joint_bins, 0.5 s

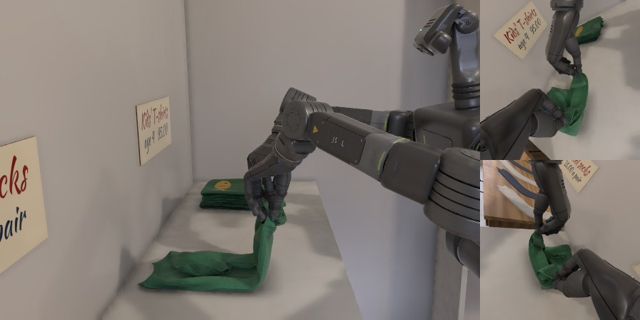R joints 104 29 -79 108 73 -74 43, 495 0 166, -1 -1 -100, 79 62 -1, 0, tips 16 40 125, 21 54 127, 5 51 125, -13 47 122, -28 49 110. L joints 105 52 -81 110 91 -65 12, 500 136 167, 0 1 -100, -66 75 0, 0, tips 13 -46 123, 22 -45 124, 5 -55 127, -13 -47 122, -28 -49 109. Torso joints 183. Base. Camera 556 998 459, 1 -98 -21, -100 0 -3

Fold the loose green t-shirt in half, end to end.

127 117 132 79 136 133 91 0 128 128 128 128 128 128 128 128 128 128 128 128 128 128 128 127 104 131 77 132 125 105 1 128 128 128 128 128 128 128 128 128 128 128 128 128 128 128 128 128 128 128
